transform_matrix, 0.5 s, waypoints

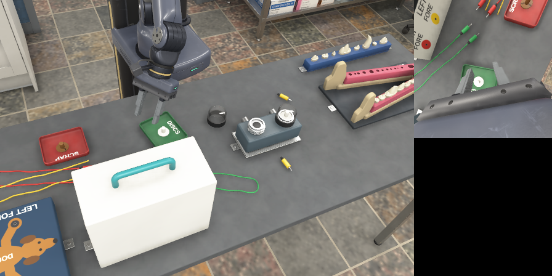R 416 -212 947, 23 -42 -88, -87 -50 2, 46. Camera 1081 -496 1756, -50 38 -78, 52 85 8
matrix: 0.446 -0.866 0.227 0.416 -0.756 -0.500 -0.423 -0.212 0.479 0.017 -0.878 0.947; gripper: 0.046

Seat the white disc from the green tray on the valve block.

matrix: 0.519 -0.811 0.269 0.430 -0.713 -0.585 -0.388 -0.165 0.472 0.010 -0.882 0.924
